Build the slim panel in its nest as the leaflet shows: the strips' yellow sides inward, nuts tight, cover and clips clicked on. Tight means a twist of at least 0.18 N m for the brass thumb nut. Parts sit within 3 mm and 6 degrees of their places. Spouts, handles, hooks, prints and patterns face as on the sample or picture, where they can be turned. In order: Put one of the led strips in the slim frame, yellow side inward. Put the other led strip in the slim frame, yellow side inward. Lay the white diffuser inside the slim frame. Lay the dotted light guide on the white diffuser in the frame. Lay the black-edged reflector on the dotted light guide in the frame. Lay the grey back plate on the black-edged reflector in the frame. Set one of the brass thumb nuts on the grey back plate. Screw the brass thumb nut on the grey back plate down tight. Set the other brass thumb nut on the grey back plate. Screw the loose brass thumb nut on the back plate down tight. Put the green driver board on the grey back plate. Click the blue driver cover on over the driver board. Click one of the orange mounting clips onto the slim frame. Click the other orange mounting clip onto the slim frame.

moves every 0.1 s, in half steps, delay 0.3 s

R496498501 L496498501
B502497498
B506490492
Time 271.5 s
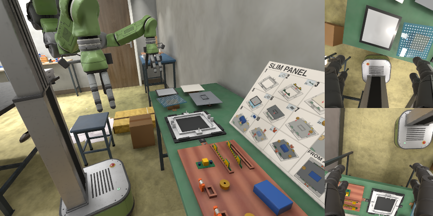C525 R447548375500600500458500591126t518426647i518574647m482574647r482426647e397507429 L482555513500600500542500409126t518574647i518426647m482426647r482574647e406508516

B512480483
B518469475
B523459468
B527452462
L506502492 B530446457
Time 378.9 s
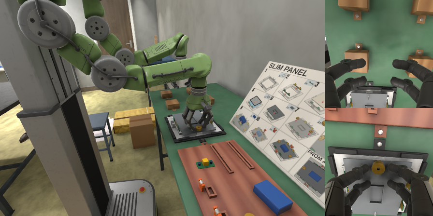C525 R528596402497600509407501464034t518475646i518525647m482525647r482475646e457527371 L523580485500600500598500519045t519530630i518470630m482470630r482530630e449530467

R493500483500380500500
R497498484500380500500
R500500485500380500500
R504502484500380500500
R506502486500392500500
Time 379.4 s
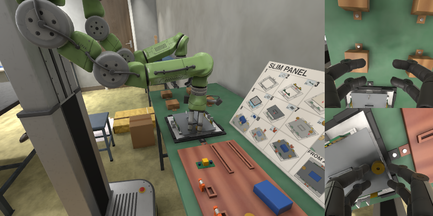C525 R526596399491600502490501401034t518475646i518525647m482525647r482475646e459524372 L523580485500600500598500519045t519530630i518470630m482470630r482530630e449530467

R507500490500412500500
R504502493500440500500
hold
R498500499500494500500
hold
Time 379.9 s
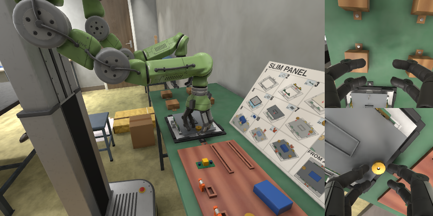C525 R527596395493600494573501432034t518475646i518525647m482525647r482475646e460522373 L523580485500600500598500519045t519530630i518470630m482470630r482530630e449530467

hold
hold
R498498499500504500500t500502500i500496499m500497500r500502500
R498498501500508500500t500504500i500494499m500495500r500504500
R496498501500518500500t500504500i500494500m500495500r500504500
R494500502500532500500t500504500i500496500m500495500r500504500
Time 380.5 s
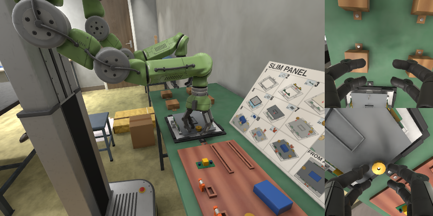C525 R528596395494600493585501447034t518475646i518525647m482525647r482475646e460522373 L523580485500600500598500519045t519530630i518470630m482470630r482530630e449530467

R493500504500554500500t501500500i500499500m500499500r500501500
R492498507500576500500t500507498i500489496m500489496r500511497
R491498511500596500500t500516493i500476489m500477489r500523490e502496499 Le502502499
R492498515499610498500t500523489i500468483m500469483r500531484
R496498516499616498500t500520491i500470485m500480489r500520489
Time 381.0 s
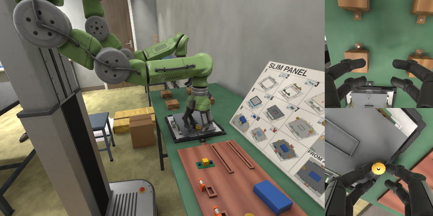C525 R527596395492600494569501428024t518479646i518520647m482519647r482480646e460522373 L523580485500600500598500519045t519530630i518470630m482470630r482530630e449530467

R500498515501618498500i500471487m500486494r500515494
R504496513502616499500t500518493i500473488m500488495r500513495
R506496513500616500500t500517493i500475489m500489495r500511495
R510498512500616500500t500516494i500477490m500490495r500510495
R511498509500618500500t500514495i500480492m500493497r500507497
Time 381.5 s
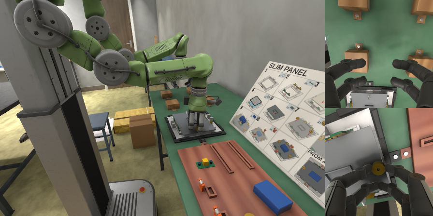C525 R526597399491600503479501402019t519482645i518517645m482505640r482494641e459524372 L523580485500600500598500519045t519530630i518470630m482470630r482530630e449530467

R512498507499616498500t500512496i500482493m500495498r500505498
R514498504499616498500t500511497i500484494m500497499r500503499
R515498500500616500500t500509497i500486495m500499500r500501499
R513498496500618500500t500508497i500488496m500501500r500499500
R512498492500618500500t500506498i500491497m500503501r500497501
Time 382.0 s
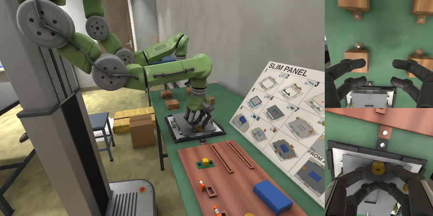C525 R529596402497600509408500461020t519481646i518517646m482505642r482494642e457526371 L523580485500600500598500519045t519530630i518470630m482470630r482530630e449530467

R510498491500618500500t500505499i500493498m500504502r500496502
R509498487499616498500t500505499m500504502r500496502
R506498484499616498500r500497501
R503500482500616500500t500504498i500494498r500498500
R499500484500616500500t500503499i500495499m500503501r500497501
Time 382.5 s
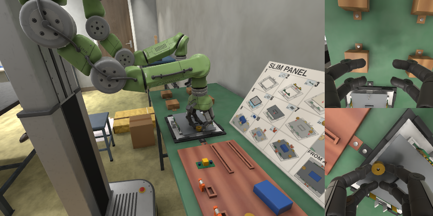C525 R533596401507600506429501570022t518480646i518518646m482508643r482490644e456528371 L523580485500600500598500519045t519530630i518470630m482470630r482530630e449530467

R495500483500616500500i500496499m500504501r500496501
R493498483500618500500t500504499i499493498m500501500r500499500
R490498486500616500500t500506498i499491497m500497499r500503499
R486500487500616500500i499489496m500495498r500505498
R485498490500616500500t500507497i499489496
